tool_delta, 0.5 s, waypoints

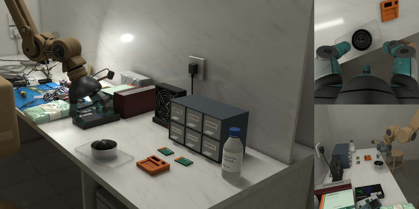R -192 384 1054, 40 90 -16, -10 -13 -99, 78, tips 0 -49 120, 43 25 119, -43 25 119. Camera 1279, 0 32 95, 100 -1 0

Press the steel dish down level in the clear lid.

R494498470491525501501t500500500i501501500m500500500
